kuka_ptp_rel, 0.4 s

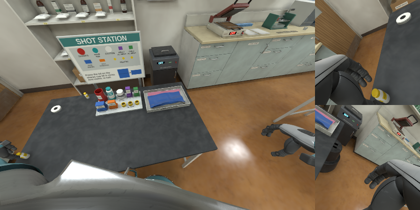R joints 12 111 -35 139 39 -37 75, 357 -377 203, 0 0 -100, 100 -1 0, 62, tips 15 8 124, 21 86 125, 4 85 125. L joints -47 32 60 95 39 -54 33, 105 720 70, 0 0 -100, -35 -94 0, 42, tips 15 -19 124, 21 -76 125, 4 -76 125. Torso joints 359. Base. Camera 125 17 609, 61 14 -78, 22 -98 0

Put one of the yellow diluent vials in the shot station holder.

R: GRIP(62.7)
L: PTP_REL {A1 2.64, A2 -0.33, A3 -3.06, A4 -3.67, A5 -1.83, A6 3.15, A7 -0.57}
L: GRIP(34.6)
L: SET_thumb({thumb_x -0.1, thumb_y -3.8, thumb_z -0.5})
L: SET_index({index_x 0.0, index_y 3.6, index_z 0.0})
L: SET_middle({middle_x 0.0, middle_y 2.3, middle_z 0.0})
